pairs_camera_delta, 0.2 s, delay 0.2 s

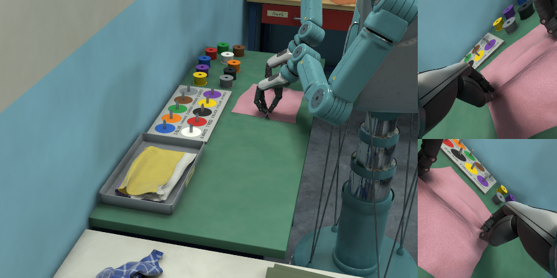R 236 -191 2149, -1 86 51, -98 -12 18, 0, tips 15 38 123, 20 53 125, 4 50 125. L 193 -99 1987, -2 87 49, 98 12 -18, 0, tips 16 -39 123, 20 -54 126, 4 -54 124. Base. Camera 917, 2 -87 -49

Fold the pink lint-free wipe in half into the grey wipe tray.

R: position x=+0 y=-13 z=-8 grip=+1 thumb thumb_x=+2 thumb_y=+14 thumb_z=-5 index index_x=+0 index_y=-10 index_z=-4 middle middle_x=+1 middle_y=-4 middle_z=-2 | L: position x=+0 y=-13 z=-8 thumb thumb_x=+1 thumb_y=-12 thumb_z=-5 index index_x=-1 index_y=+13 index_z=-5 middle middle_x=+0 middle_y=+3 middle_z=-1 | base forward=+0 left=+0 turn_left=+0.0
